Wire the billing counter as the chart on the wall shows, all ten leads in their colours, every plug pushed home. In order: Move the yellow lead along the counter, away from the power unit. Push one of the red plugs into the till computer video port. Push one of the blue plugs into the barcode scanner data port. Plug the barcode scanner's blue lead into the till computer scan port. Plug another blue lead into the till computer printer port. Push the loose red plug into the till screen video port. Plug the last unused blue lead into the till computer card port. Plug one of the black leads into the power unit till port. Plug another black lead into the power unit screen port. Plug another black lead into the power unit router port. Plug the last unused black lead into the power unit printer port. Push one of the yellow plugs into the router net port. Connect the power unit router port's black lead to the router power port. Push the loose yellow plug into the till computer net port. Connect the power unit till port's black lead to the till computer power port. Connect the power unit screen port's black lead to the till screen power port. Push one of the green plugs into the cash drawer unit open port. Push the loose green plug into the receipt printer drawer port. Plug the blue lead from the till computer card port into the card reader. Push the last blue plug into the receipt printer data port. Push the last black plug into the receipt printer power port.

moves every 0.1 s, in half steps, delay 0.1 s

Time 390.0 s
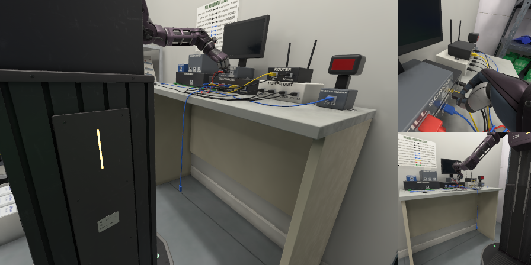C518 R532497490542585532561500421002t513529604i514548605m505538553r492536547l482535543e442463457

Rt503511496
hold
hold
hold
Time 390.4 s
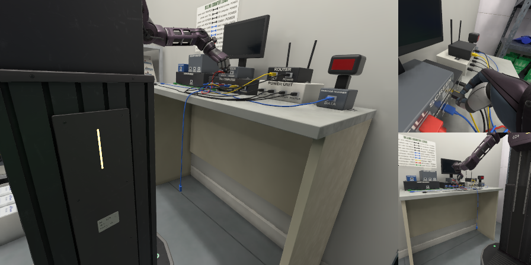C518 R532496490542585533561500421002t514529604i514548605m505538553r492536547l482535543e442463457

hold
R502500499498504501500
R504500500497506504500
R507500501
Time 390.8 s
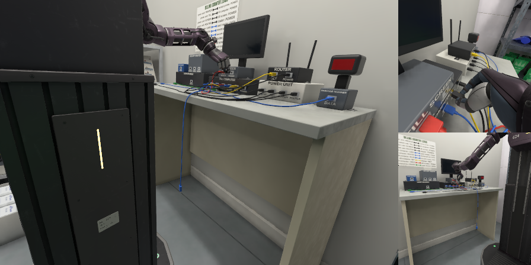C518 R533496490542585531560500420002t515529604i514548605m505538553r492536547l482535543e442463457

R506500504499502503500
R506498504t500511497
R504498505500502500500
R504498505500506500500
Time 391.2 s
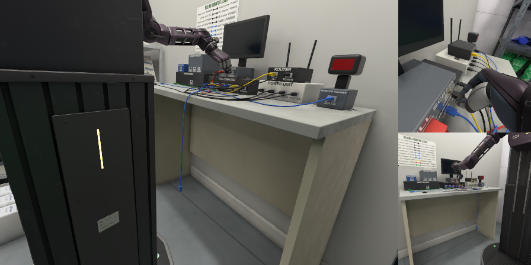C518 R534497491541586530558500419002t514529604i513548605m505538553r492536547l482535543e445461458

R505498506500508500500
hold
R502500504
hold
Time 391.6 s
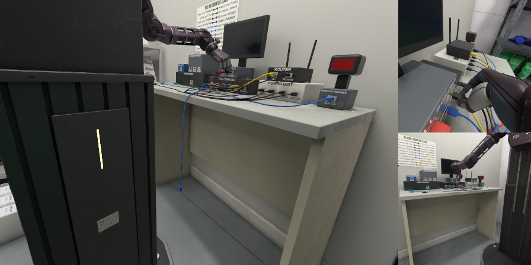C518 R535497492542586528555500417002t512529604i513548605m505538553r492536547l482535543e447459459

hold
hold
R504498503499506498500t504517494i503483493
R507498506499510498500t505522491i504478490
R509498509502510499500i504478489
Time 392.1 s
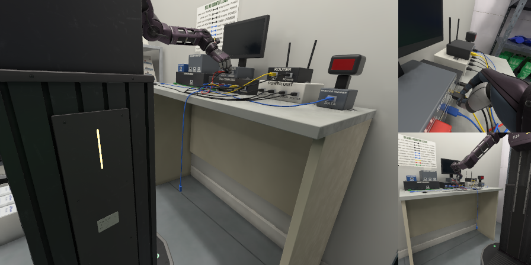C518 R535497492542586527554500416001t512529604i513548605m505538553r492536547l482535543e448459460

R511498510502508499500t506522490i505477489e520480515
R513498509502508499500e519476518
R512500512500506500500e518478516
Re515484508
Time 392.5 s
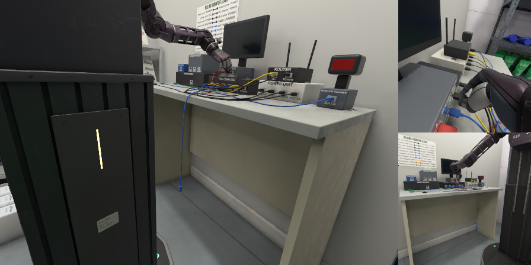C518 R536496493544586524548500412000t509531603i513549606m505538553r492536547l482535543e451455463

R511502508t510519492
hold
hold
hold
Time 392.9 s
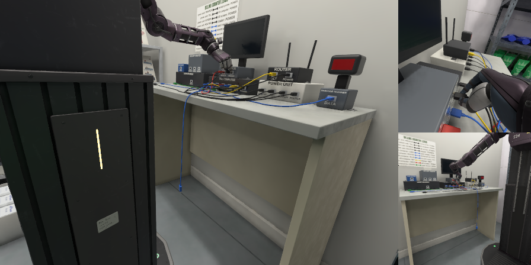C518 R537497493544587523547500412000t509532603i513550606m505538553r492536547l482535543e452454463

R506498504501502497500t510520491i506473487
R507496506t510521491i506473486
R508496507502504499500t510522490i506472486
R508496507
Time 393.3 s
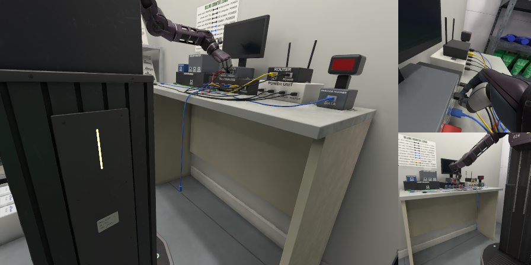C518 R537497494545586523546500411000t510532603i513549606m505538553r492536547l482535543e452454463

R508498507502502499500
R508500507501502497500
R510502507
R511504506
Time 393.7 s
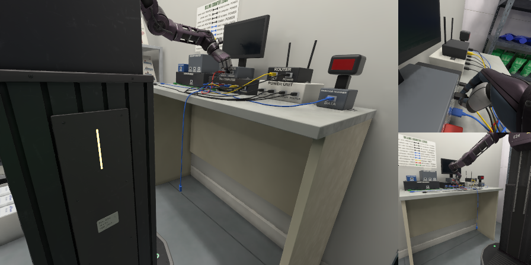C518 R537496494545586522544500410000t510532603i513550606m505538553r492536547l482535543e453453463

R513502505t511521491i506472486
R515500504
R516500506
R515498508t506522490
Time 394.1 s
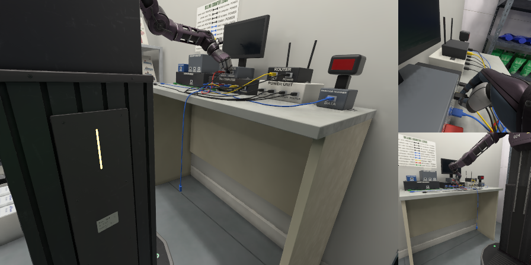C518 R537497494545586522544500410000t509531603i513549606m505538553r492536547l482535543e454453463

hold
R513500509
hold
hold
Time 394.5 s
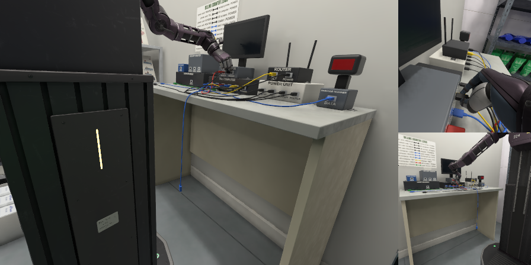C518 R537496494546586522544500410000t506532602i513550606m505538553r492536547l482535543e455452464

hold
Rt505511496i503485494
Rt501500500i500499500
Rt500498500i500502500
Rt501496501i499504500
Rt503489501i499511499m500500502r500500501l500500501
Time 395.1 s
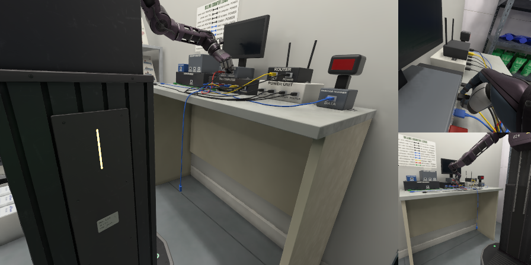C518 R539497495546586522544500410001t505531602i513551606m505538553r492536547l482535543e455452464

Rt506475501i500523498m500500503r500499504l500498504
Rt506479501i500522498m500500504r500499503l500499503
Rt505486501i500511500m500499506r500499505l501498504
Rt507492501i500500501m500499506r500499504l500500502
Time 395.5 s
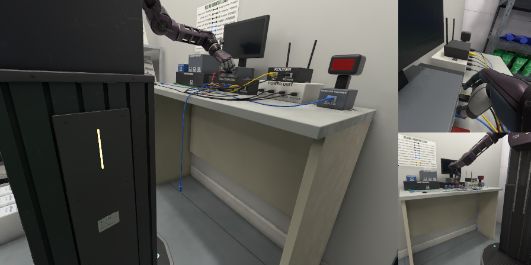C518 R539497495546586522544500410031t507512604i513573604m505538556r492535550l482534546e455452464

Rt508494501r500499504
R497500499500498500500t509493500r500500502l500500501
R494498496500492500500t510493501i500499500m500500501r500500502l501499502
R486496489502484499500t510494500
